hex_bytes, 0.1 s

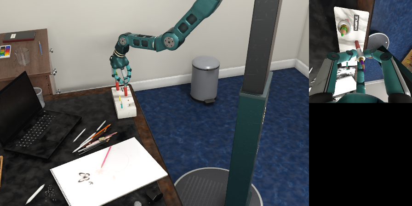R -169 1006 1719, 20 98 -4, 96 -20 -19, 21, tips 0 -19 152, 16 9 152, -16 9 152. Base. Camera 1145, -1 56 83, 100 1 0

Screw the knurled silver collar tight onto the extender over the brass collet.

7FE8008077FB85E62DC948007C880D83781C80B7D781B80A800800800
